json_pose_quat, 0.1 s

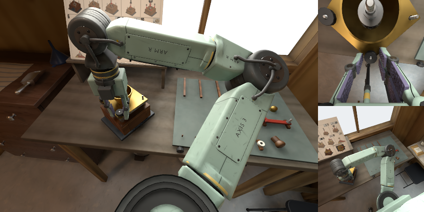R 506 178 135, 0 0 -100, 16 -99 0, 34. Base. Camera 234 10 487, 66 9 -75, 13 -99 0
{"arm": {"position": [0.506, 0.178, 0.135], "rotation": [0.001, -0.997, -0.080, 0.002], "gripper": 0.034}, "base": [0.000, 0.000, 0.000]}

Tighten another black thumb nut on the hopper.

{"arm": {"position": [0.504, 0.176, 0.135], "rotation": [0.001, -0.951, -0.310, 0.002]}}
